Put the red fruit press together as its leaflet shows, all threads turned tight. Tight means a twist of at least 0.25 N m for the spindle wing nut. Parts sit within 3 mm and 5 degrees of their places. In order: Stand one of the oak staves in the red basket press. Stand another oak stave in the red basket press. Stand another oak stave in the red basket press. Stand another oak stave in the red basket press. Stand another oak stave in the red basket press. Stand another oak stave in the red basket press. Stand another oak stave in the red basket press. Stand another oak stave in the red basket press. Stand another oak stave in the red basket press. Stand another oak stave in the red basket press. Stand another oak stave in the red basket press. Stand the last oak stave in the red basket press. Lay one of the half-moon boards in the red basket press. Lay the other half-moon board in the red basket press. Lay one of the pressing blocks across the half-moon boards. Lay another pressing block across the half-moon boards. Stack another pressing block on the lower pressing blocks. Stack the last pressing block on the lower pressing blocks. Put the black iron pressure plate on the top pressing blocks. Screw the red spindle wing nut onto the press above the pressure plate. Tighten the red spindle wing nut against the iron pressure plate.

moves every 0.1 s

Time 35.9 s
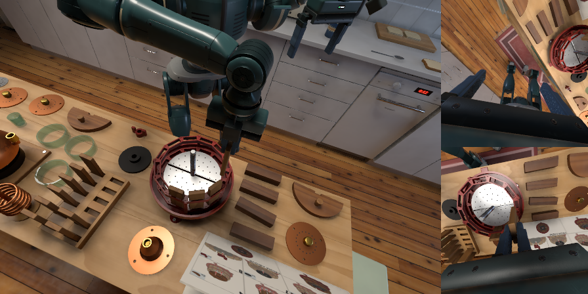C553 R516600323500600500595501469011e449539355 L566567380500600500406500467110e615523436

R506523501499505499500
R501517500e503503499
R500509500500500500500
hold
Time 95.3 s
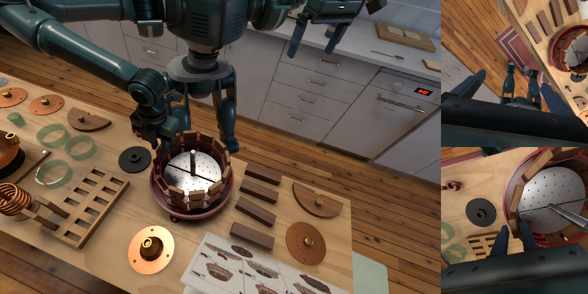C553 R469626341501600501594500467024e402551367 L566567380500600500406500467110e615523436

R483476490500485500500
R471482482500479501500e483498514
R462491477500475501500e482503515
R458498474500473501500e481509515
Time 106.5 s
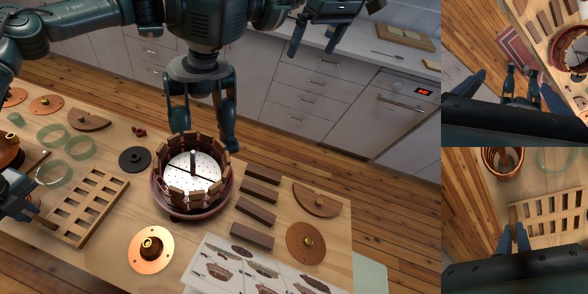C553 R400636294500600500538500593011e401564366 L566567380500600501406500467110e615524436

R509461503500505500500
R520459507500507500500
R531463510500508500500
R539468513500508500500
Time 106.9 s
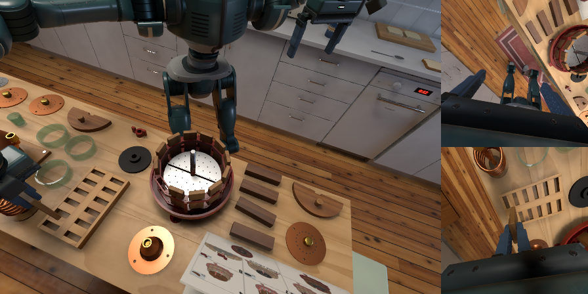C553 R409620297500600500546500589011e397556370 L566567380500600501406500467110e615523436

R543473514501509500500
R547477515501509500500
R548480515500508499500e505487499
R549484516500508499500
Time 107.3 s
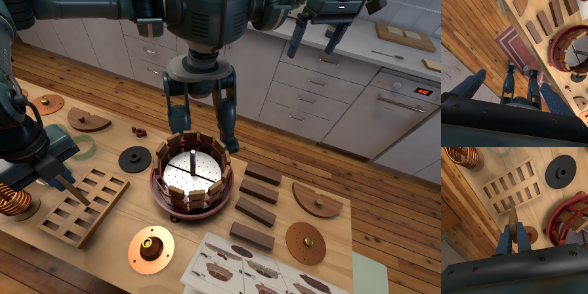C553 R431609303500600500558500581011e398551370 L566567380500600501406500467110e615523436

R550486516500509499500
R550489516500509500500
R551490516500509500500
R551493517500508499500e520490489
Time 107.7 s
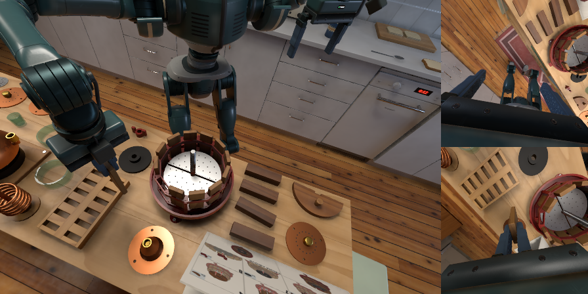C553 R451605309500600500568500574011e404547367 L566567380500600501406500467110e615523436

R550496517500508499500e521489490
R547501516500508499500e523491489
R541506514501507499500
R526510509501505500500
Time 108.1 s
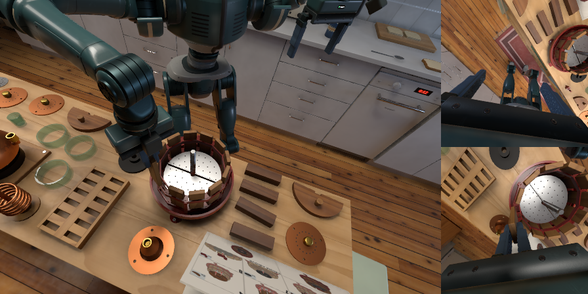C553 R471605316501600501576499565011e413543362 L566567380500600500406500467110e615523436

R512510504500503500500
R504507501
hold
hold
hold
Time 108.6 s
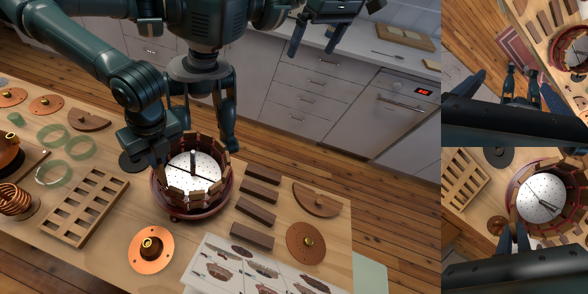C553 R474608317501600501578499563011e415544361 L566567380500600500406500467110e615523436

R500504498
R500509497500499500500
R500515498
R500521500
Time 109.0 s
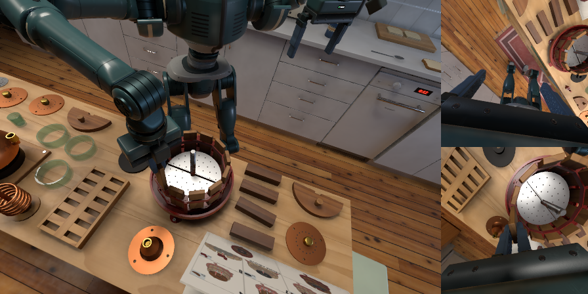C553 R474612316500600501577499564011e416545360 L566567380500600500406500467110e615523436

R500529500
R500533500
R500529500
R500524500499500500500
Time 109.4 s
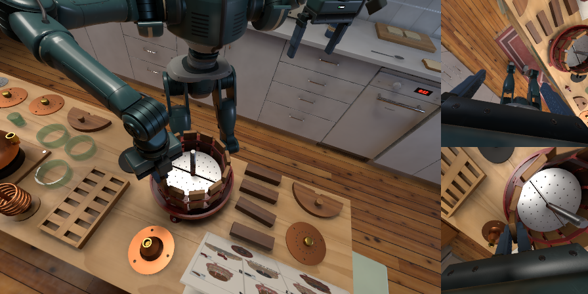C553 R474625316500600501577499564011e416551359 L566567380500600500406500467110e615523436

R500519500
R501514500
R500508500e502501499
Re501498500
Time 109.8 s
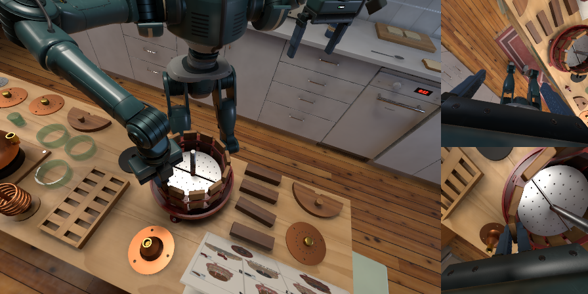C553 R474630316501600500577499564011e417553358 L566567380500600500406500467110e615523436

hold
hold
R500501500500500500513
hold
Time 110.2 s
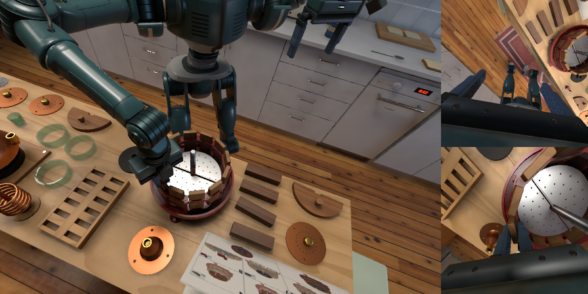C553 R474631316500600500577500564020e417553358 L566567380500600500406500467110e615523436

R500500500
hold
R500496500 L502501502
R500492500 L506502506
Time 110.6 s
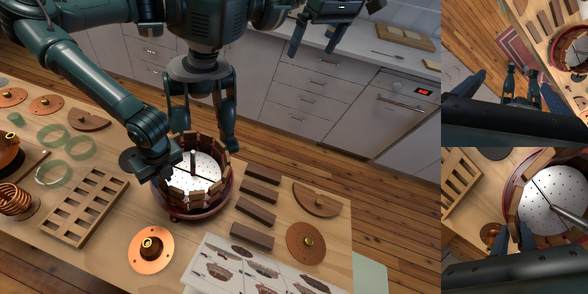C553 R474630316500600500577500564024e417552358 L567567380500600501406500467110e615524437

R500485500 L513505512
R499477500 L521508520
R492474504 L528510527
R480477511 L532511531e520520537
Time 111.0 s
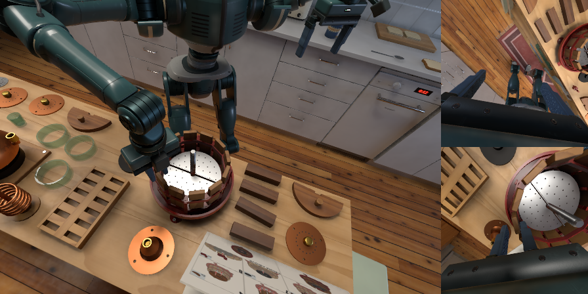C553 R472620318501600500577500564024e414549360 L577571390500600500406500467110e622529446

R469483517 L533512533e519523540
R462490521 L533512533e517526540
R459496523 L533512532e513528538
R458501523 L530511529e509527534
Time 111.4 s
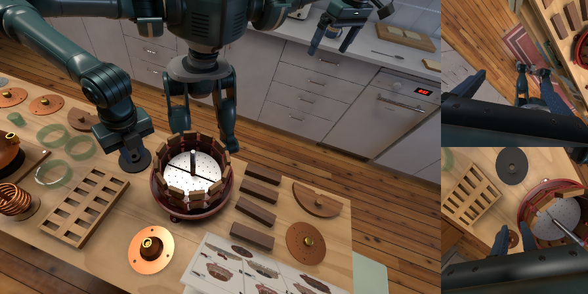C553 R455616327501600500577499564024e399550370 L592576403500600500406500467110e630540463

R460507521 L523509523
R466513518501500501500 L515506515
R476516513 L509503507
R488514506
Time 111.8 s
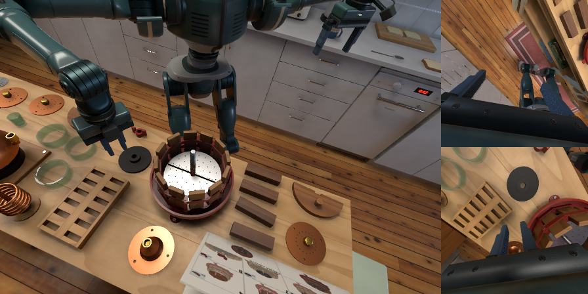C553 R444621334501600500577499564024e387556381 L598578409500600500406500467110e631548472

R495510502
L500500500
hold
hold
B500501496
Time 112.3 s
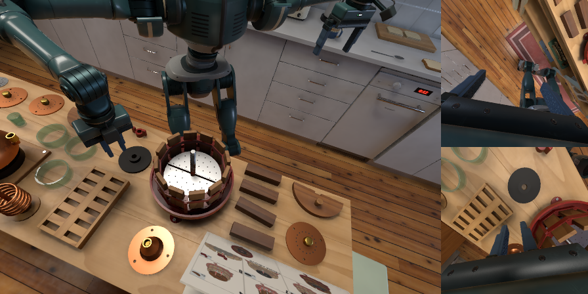C553 R442624335500600500577499564024e386557382 L598578409500600501406500467110e632548472

B502503486
B503506473
B505510459
B506513447
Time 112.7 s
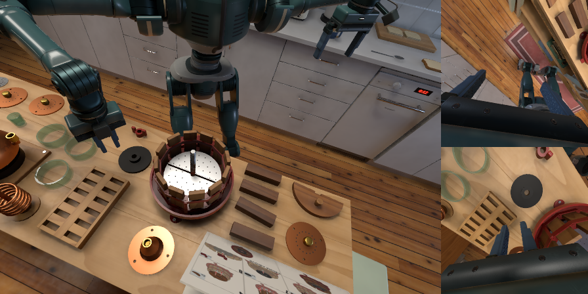C553 R436624339500600500582499558024e383557390 L597578401500600500403501475110e635548461

B508514437
B509515431
R500501500 B509516428
B509516428
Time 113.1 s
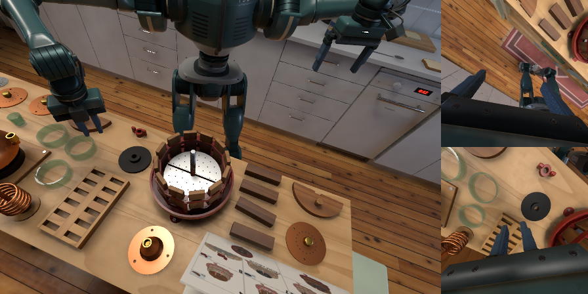C553 R420624353501600500592499540024e379557414 L590578380501600501400501495110e640548431

B508516432
B507514438
B506512447
B505509459
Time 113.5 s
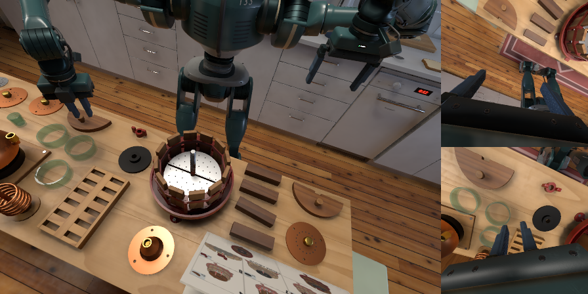C553 R410624366501600500597499524024e380557436 L582578365501600501401500512110e639548404

B503506472
B502503486
hold
hold
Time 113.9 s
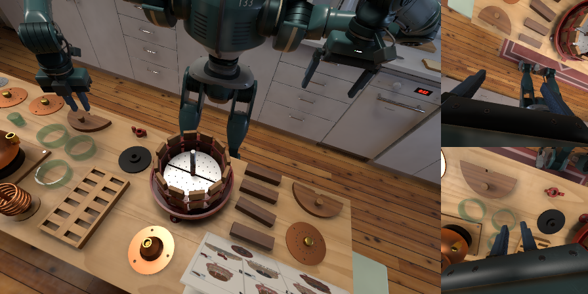C553 R406624373501600500599499517024e381557442 L577578358501600500402500519110e638548396

hold
hold
hold
R499502501500496500520
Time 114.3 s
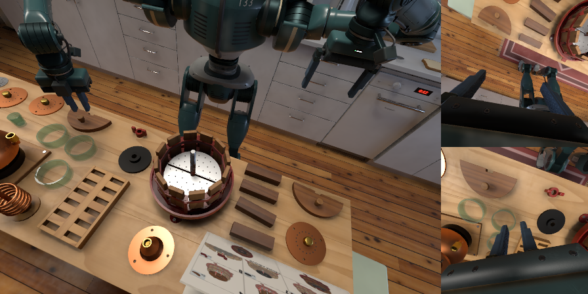C553 R406624372501600500598499517024e381557441 L578578359501600500402500519110e638548396

R497504503500491500500
R494507506500485500500
R491509508500478500500
R489512510501472500500
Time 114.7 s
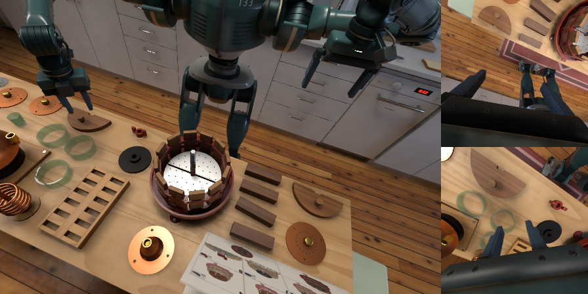C553 R404626375500600500592500538044e380559444 L578578359501600500402500519110e638548396

R488514511501469500500
R487514511500468500500
R488513511500468500500
R488513511500468500500
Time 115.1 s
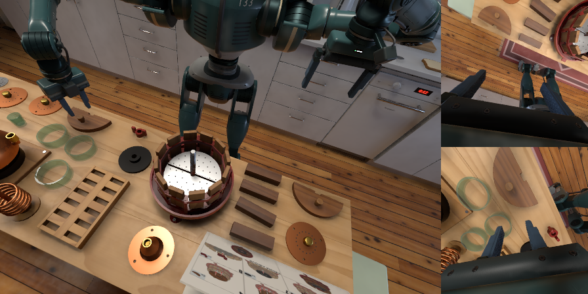C553 R398633380500600500560500580044e380562450 L578578359500600500402500519110e638548396

R488514511501467500500
R487514511501467500500
R487514511500468500500
R487514512500468500500
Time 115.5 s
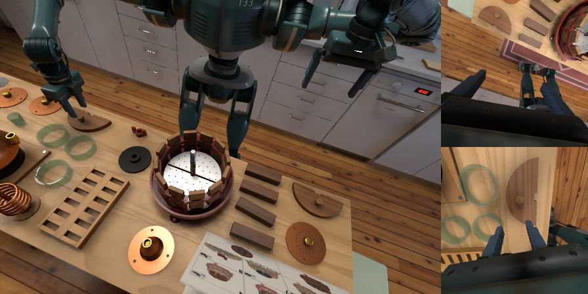C553 R392639385500600500515500599044e380565455 L578578359500600500402500519110e638548396

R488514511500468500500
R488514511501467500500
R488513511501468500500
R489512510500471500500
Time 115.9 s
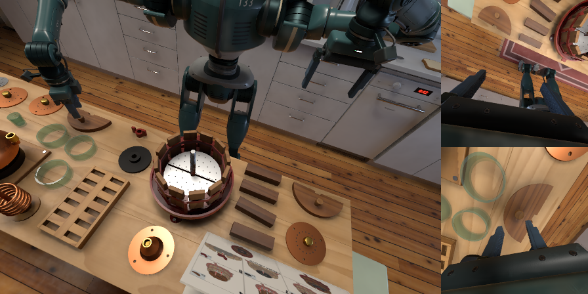C553 R388645389500600500472500596044e380567460 L578578359500600500402500519110e638548396

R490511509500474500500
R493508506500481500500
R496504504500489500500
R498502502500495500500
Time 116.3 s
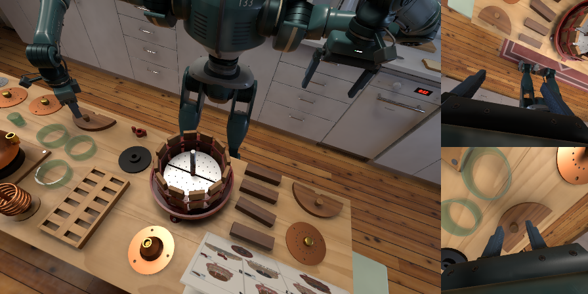C553 R385648393500600500445500583044e381568463 L578578359501600500402500519110e638548396

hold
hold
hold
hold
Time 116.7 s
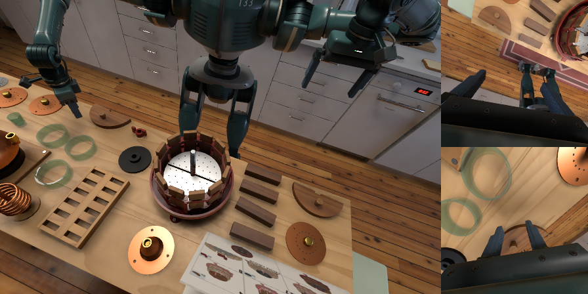C553 R385648393500600500445500583044e381568463 L578578359501600500402500519110e638548396

R504500501
R509500503500501500500
R516499506500503500500
R521499507500504500500
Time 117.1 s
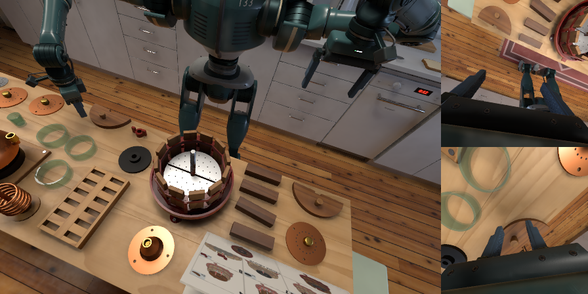C553 R389648394500600500446500584044e381568464 L578578359501600500402500519110e638548396

R518500506501504500500
R512500504
R506500502500501500500
hold
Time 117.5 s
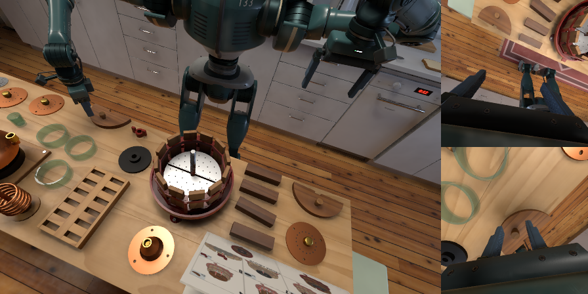C553 R394648396500600500450500586044e381568464 L578578359501600500402500519110e638548396

hold
R500500500
hold
R503500501
R508500503
R513500505
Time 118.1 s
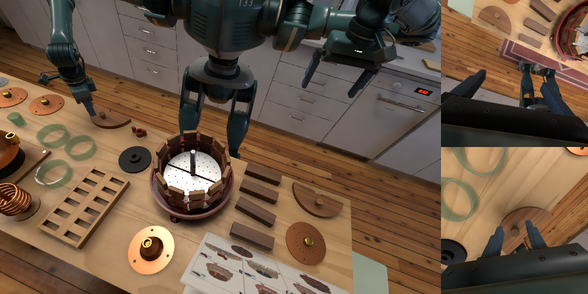C553 R396648396500600500450500586044e381568465 L578578359501600500402500519110e638548396

R517500506500501500500
R515500505
R510500503
hold
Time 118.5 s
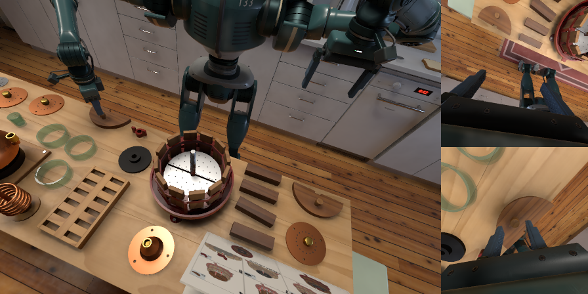C553 R402648398500600500450500587044e381568465 L578578359501600500402500519110e638548396

R502500501
hold
R500500500
R500501500
R500505500
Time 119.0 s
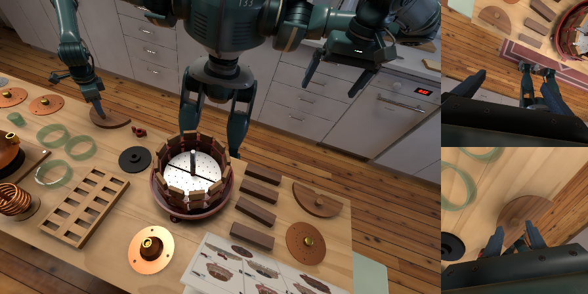C553 R402648398500600500450500587044e381568465 L578578359501600500402500519110e638548396

R500510500
R500517500
R501522500499499500500
R501519500
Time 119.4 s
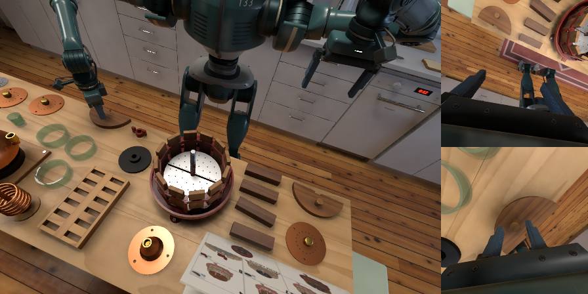C553 R403655398500600500450500587044e381568462 L578578359501600500402500519110e638548396

R500512500500500500460
R500505499500500500460
R500502499500500500460
R500501500
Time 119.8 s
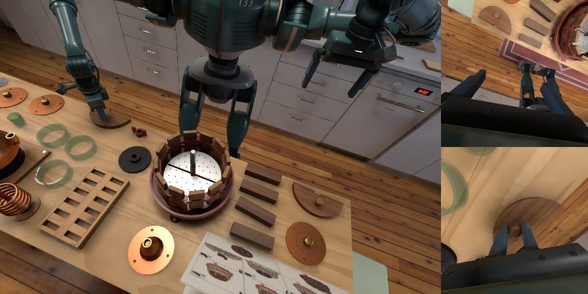C553 R403658398500600500450500587022e380568460 L578578359501600500402500519110e638548396

hold
hold
R501494500
R502486499
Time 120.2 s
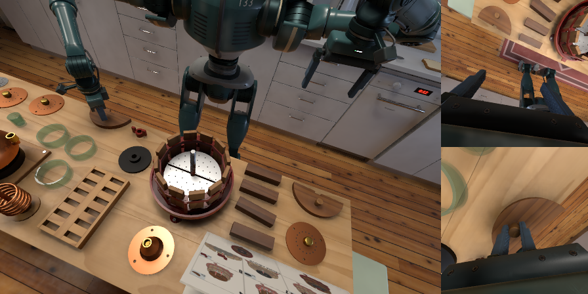C553 R403658398500600500450500587021e380568460 L578578358501600500402500519110e638548396

R507475493
R514467487
R522464481500499500500
R527465476
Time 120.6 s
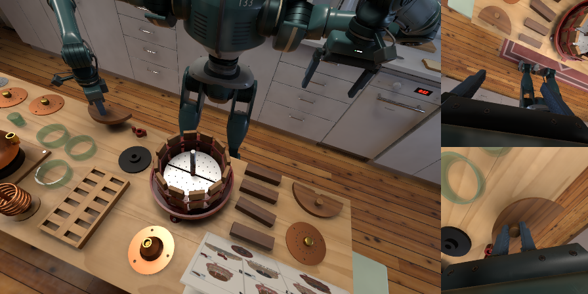C553 R408645393500600500449500586021e380567458 L578578359501600500402500519110e638548396

R531467473
R533470472
R534472471500499499500
R534473471
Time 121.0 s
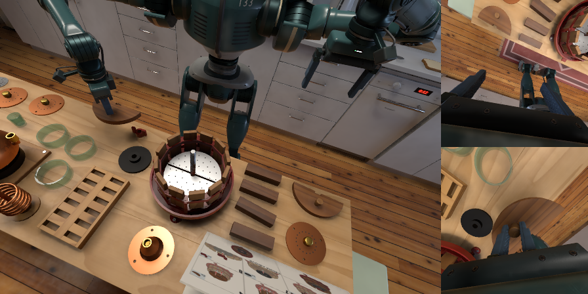C553 R422631381500600500449500586021e380563441 L578578359501600500402501519110e638548396

R535475470e510483456
R536476469499499500500e515481454
R536477469
R536478470
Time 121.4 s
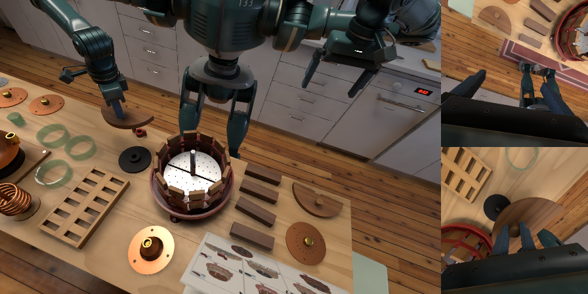C553 R437621367500600500448500585021e386555421 L578578358501600500402501519110e638548396

R536478469
R537480469500499499500
R537481469
R537482469e532487466
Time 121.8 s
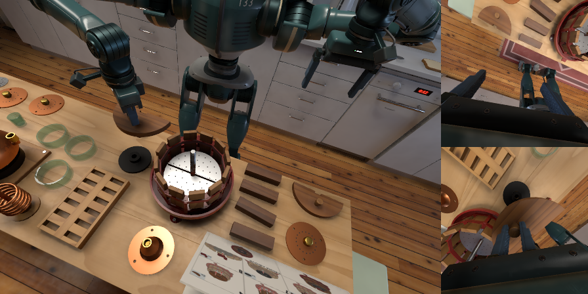C553 R452612353500600501447500585021e398550403 L578578358501600500402501519110e638548396

R537482469499499500500e535487468
R537484469e537490470
R538486468
R538487467500499499500
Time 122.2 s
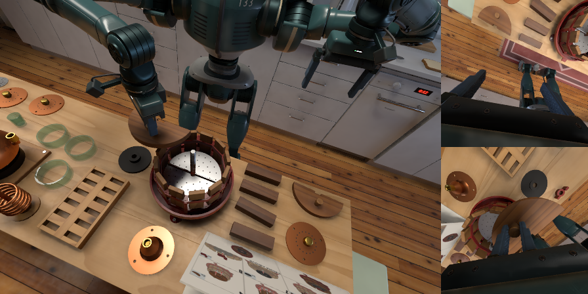C553 R468605339500600500446500584021e414546389 L578578359501600500402501519110e638548396

R539489468
R538493468
R534499471
R529505476499499500500
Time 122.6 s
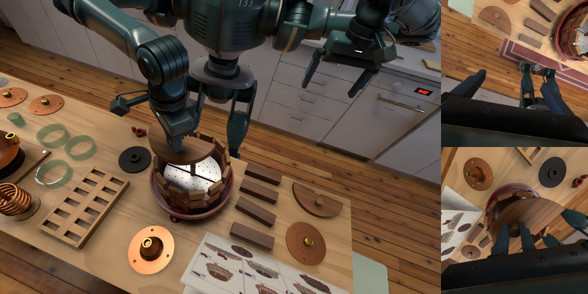C553 R484602325500600501446500584021e433547379 L578578358501600500402501519110e638548396

R518510485
R507512493
R500508498
hold
